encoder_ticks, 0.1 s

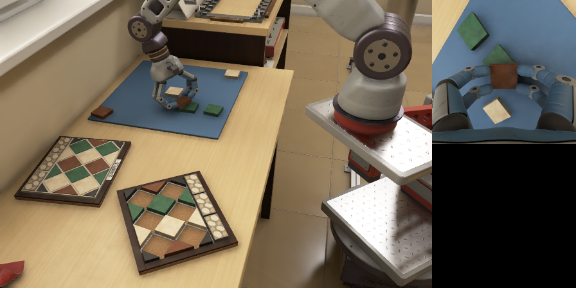R joints 46 49 91 -2 61 -50, 669 -385 25, -28 24 -93, 96 11 -26, 40, tips 18 -28 131, 18 28 130, -18 28 130, -18 -28 130. Torso joints 317. Base. Camera 1085 645 670, -37 -72 -59, -89 46 0
2573,2611,3083,2024,2743,1485,40,18,-28,131,18,28,130,-18,28,130,-18,-28,130,317,0,0,2048

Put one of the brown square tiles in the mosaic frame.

2573,2608,3083,2024,2745,1485,25,18,-24,129,18,22,129,-18,23,128,-18,-22,129,317,0,0,2048
